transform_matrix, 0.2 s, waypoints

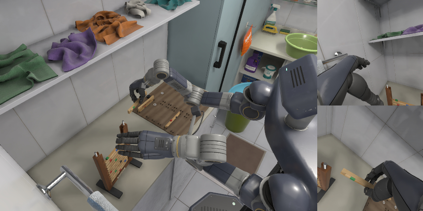R 612 -227 1152, 2 7 -100, 95 -32 0, 10, tips 14 33 124, 24 57 126, 6 58 125, -11 42 56, -22 42 51. L 511 124 1321, 62 -33 -71, -78 -34 -52, 96, tips 15 12 123, 21 -106 124, 4 -106 125, -13 -107 122, -28 -104 102. Base. Camera 379 486 1852, 13 -70 -70, -98 -18 0
right matrix: 0.321 0.947 0.022 0.612 0.944 -0.322 0.075 -0.227 0.078 -0.003 -0.997 1.152; gripper: 0.010; thumb: 0.014 0.033 0.124; index: 0.024 0.057 0.126; middle: 0.006 0.058 0.125; ring: -0.011 0.042 0.056; little: -0.022 0.042 0.051
left matrix: 0.072 -0.784 0.616 0.511 -0.878 -0.343 -0.335 0.124 0.474 -0.517 -0.713 1.321; gripper: 0.096; thumb: 0.015 0.012 0.123; index: 0.021 -0.106 0.124; middle: 0.004 -0.106 0.125; ring: -0.013 -0.107 0.122; little: -0.028 -0.104 0.102
base: 0.000 0.000 0.000

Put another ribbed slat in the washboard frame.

right matrix: 0.307 0.951 0.028 0.624 0.948 -0.309 0.082 -0.182 0.086 0.001 -0.996 1.175; gripper: 0.000; thumb: 0.016 0.045 0.121; index: 0.022 0.048 0.123; middle: 0.006 0.052 0.122; ring: -0.011 0.043 0.056; little: -0.021 0.041 0.052
left matrix: 0.071 -0.784 0.616 0.511 -0.877 -0.344 -0.336 0.124 0.476 -0.516 -0.712 1.321
